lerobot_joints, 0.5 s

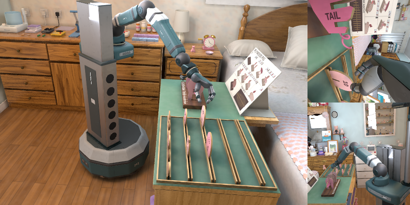R joints 92 57 74 -8 -61, 4 -775 129, -55 -48 -68, 67 -75 -1, 24, tips 15 27 124, 21 66 126, 4 66 125. Torso joints 591. Base. Camera -939 -1352 706, 62 61 -49, 71 -70 3
{"j1.pos": 92.5, "j2.pos": 57.1, "j3.pos": 74.0, "j4.pos": -7.8, "j5.pos": -61.0, "grip.pos": 25, "thumb_x.pos": 14.8, "thumb_y.pos": 27.3, "thumb_z.pos": 124.2, "index_x.pos": 21.5, "index_y.pos": 66.5, "index_z.pos": 125.7, "middle_x.pos": 3.8, "middle_y.pos": 66.3, "middle_z.pos": 125.3, "t1.pos": 591.3, "forward.pos": 0.0, "left.pos": 0.0, "turn_left.pos": 0.0}

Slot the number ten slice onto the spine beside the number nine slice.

{"j1.pos": 92.4, "j2.pos": 59.1, "j3.pos": 73.4, "j4.pos": -9.2, "j5.pos": -60.9, "grip.pos": 13, "thumb_x.pos": 14.8, "thumb_y.pos": 32.3, "thumb_z.pos": 124.2, "index_x.pos": 21.5, "index_y.pos": 58.3, "index_z.pos": 125.8, "middle_x.pos": 3.8, "middle_y.pos": 60.3, "middle_z.pos": 125.4, "t1.pos": 591.3, "forward.pos": 0.0, "left.pos": 0.0, "turn_left.pos": 0.0}
